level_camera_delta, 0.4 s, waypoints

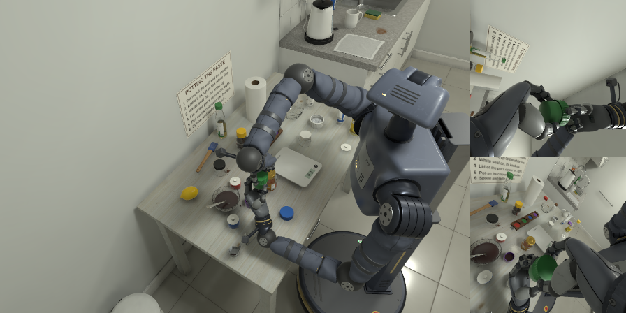R 20 876 719, 1 100 0, 40 0 92, 49, tips 14 14 124, 24 78 125, 7 79 125, -10 43 56, -22 42 51. L 19 912 718, 29 -93 23, 62 0 -78, 42, tips 16 -16 124, 25 -73 125, 6 -73 125, -10 -43 55, -22 -42 51. Base. Camera 1957, -5 73 68, 100 7 0

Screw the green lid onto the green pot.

R501499499500500500488t500499500i500501500m500501500r500500500l500500500 L501500500499499501486t501465490i498518496m500517494r500500500l500500500 B500500500
